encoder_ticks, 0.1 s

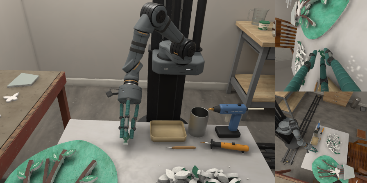R joints -18 67 40 120 -53 -43 -115, 648 -201 56, 75 -3 -66, -35 -86 -37, 30. Torso joints 604. Base. Camera 1315 -116 673, -85 -5 -52, -6 100 0
1839,2806,2508,3409,1446,1557,738,30,604,0,0,2048

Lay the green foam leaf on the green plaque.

1892,2727,2475,3356,1401,1633,832,27,604,0,0,2048
